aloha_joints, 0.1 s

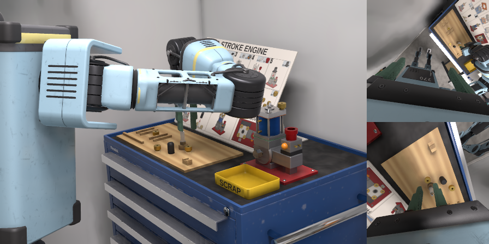R joints 81 60 -66 114 -95 100 12, 406 -302 84, -1 0 -100, -65 76 1, 27. L joints 163 -2 -117 58 -25 105 -126, 361 -10 478, 0 0 -100, 0 -100 0, 110. Torso joints 507. Base. Camera -997 -889 558, 88 37 -29, 37 -93 -6
[2.837, -0.032, -2.035, 1.018, -0.434, 1.841, -2.205, 1.00, 1.421, 1.039, -1.159, 1.998, -1.660, 1.754, 0.205, 0.25, 0.507, 0.000, 0.000, 0.000]

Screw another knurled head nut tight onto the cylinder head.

[2.837, -0.032, -2.035, 1.017, -0.434, 1.841, -2.205, 1.00, 1.387, 1.051, -1.171, 2.012, -1.701, 1.712, 0.203, 0.25, 0.507, 0.000, 0.000, 0.000]
